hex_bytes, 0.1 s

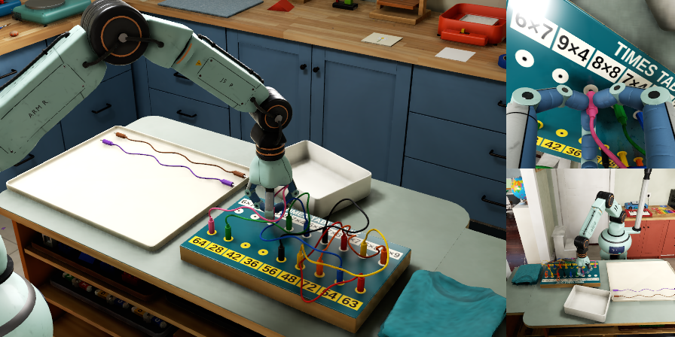R 24 809 1233, 1 100 1, 83 0 -56, 9, tips 0 -11 128, 12 5 129, -13 5 130. Base. Camera 1669, -1 49 87, 100 2 0

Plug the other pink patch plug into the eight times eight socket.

806806805800800800FFF800800800800800800800800800800800800
